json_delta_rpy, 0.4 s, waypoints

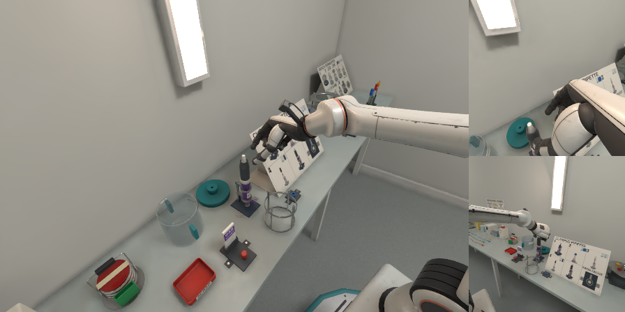R 609 84 275, 36 53 -77, 82 -57 0, 37, tips 21 26 177, 21 107 178, 9 62 105, -14 57 94, -30 55 85. Base. Camera 159 446 702, 68 -42 -60, -57 -81 -9

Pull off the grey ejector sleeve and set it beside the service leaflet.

{"arm": {"position": {"x": 6.6, "y": 14.9, "z": -26.1}, "grip": 0.17, "thumb": {"thumb_x": 0.5, "thumb_y": 7.1, "thumb_z": -1.0}, "index": {"index_x": 0.5, "index_y": -7.1, "index_z": -1.0}, "middle": {"middle_x": 0.0, "middle_y": 0.0, "middle_z": -1.0}, "ring": {"ring_x": 0.0, "ring_y": 0.0, "ring_z": -1.0}, "little": {"little_x": 0.3, "little_y": 0.0, "little_z": -1.0}}}
